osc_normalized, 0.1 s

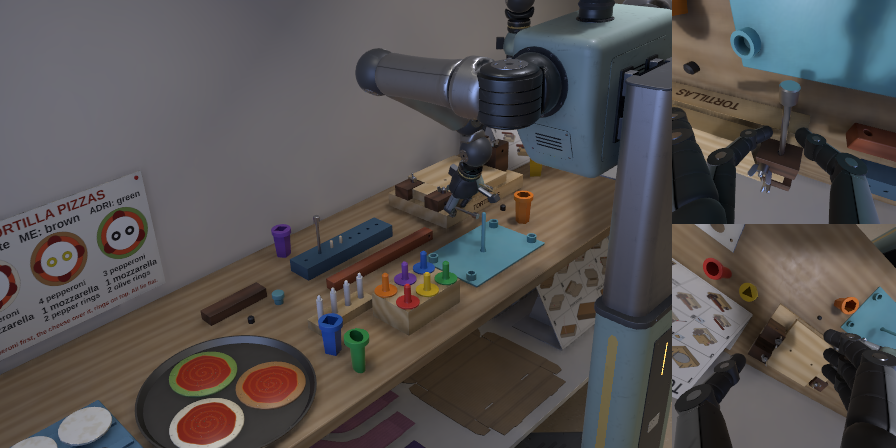R 473 -354 320, 0 0 -100, -64 77 0, 90, tips 0 -54 145, 23 53 146, 0 53 146, -23 53 147. L 439 -69 64, 41 -23 -88, 1 97 -25, 25, tips 0 22 145, 23 -103 129, 0 -21 147, -23 -103 129. Base. Camera -667 1262 949, 68 -56 -47, -66 -74 -8

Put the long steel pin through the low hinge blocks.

[0.000, 0.000, 0.000, 0.000, 0.000, 0.000, -0.43, 0.000, 0.000, 0.000, 0.000, 0.000, 0.000, 0.000, 0.000, 0.000, 0.000, 0.000, 0.000, -0.072, 0.000, 0.000, 0.000, 0.000, 0.000, 0.59, 0.000, 0.000, 0.000, 0.000, 0.000, 0.000, 0.000, 0.000, 0.000, 0.000, 0.000, 0.000, 0.000, 0.000, 0.000]
